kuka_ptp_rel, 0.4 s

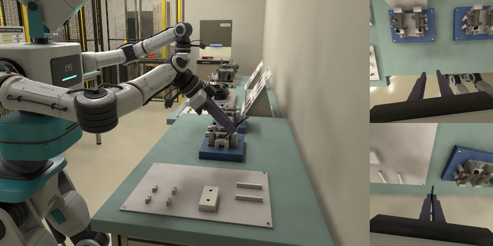R joints 81 16 -74 85 -136 77 71, 662 -15 992, 68 13 -72, 1 98 19, 5. L joints 95 63 -72 86 91 -112 -157, 469 420 1028, 0 0 -100, 0 -100 0, 34. Torso joints 331. Base. Camera 604 -969 1282, -9 96 -28, 100 9 0

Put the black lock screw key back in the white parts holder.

R: PTP_REL {A1 -4.86, A2 3.02, A3 7.34, A4 -2.11, A5 0.78, A6 2.31, A7 19.18}
R: GRIP(0.0)
